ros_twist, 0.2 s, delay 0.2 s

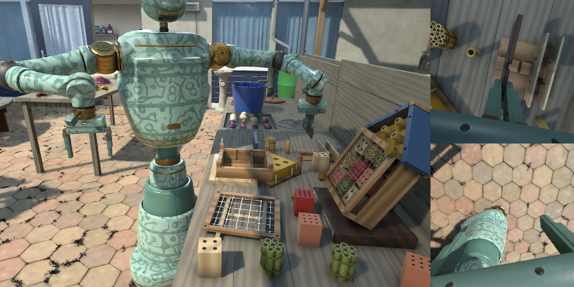R 346 -330 164, 0 0 -100, -20 -98 1, 110. L 321 570 156, -22 12 -97, 47 88 0, 5. Base. Camera 1301 -296 514, -87 37 -34, 39 92 1

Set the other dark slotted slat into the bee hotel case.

right_twist: {linear: {x: 0.000, y: 0.000, z: 0.000}, angular: {x: 0.00, y: 0.00, z: 0.00}}
right_gripper: {position: 0.110}
left_twist: {linear: {x: 0.011, y: -0.230, z: 0.001}, angular: {x: 0.00, y: 0.00, z: 0.00}}
left_gripper: {position: 0.000}
cmd_vel: {linear: {x: 0.000, y: 0.000}, angular: {z: 0.00}}
